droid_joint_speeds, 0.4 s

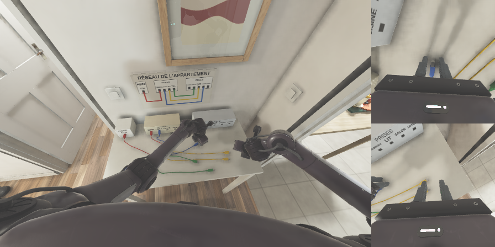R joints 21 60 -41 120 -66 -57 132, 454 -262 145, 48 -12 -87, -24 -97 1, 30. L joints 31 -8 -31 53 -34 -72 12, 542 -52 17, 11 -9 -99, -80 -61 -3, 27. Torso joints 854. Base. Head 5 52. Camera 131 4 738, 61 5 -79, 9 -100 0

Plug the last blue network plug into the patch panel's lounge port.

[0.00, 0.00, 0.00, 0.00, 0.00, 0.00, 0.00, 0.73, 0.01, 0.00, 0.00, -0.02, 0.00, 0.00, 0.00, 1.00, 0.000, 0.000, 0.000, 0.000, 0.00, 0.00]
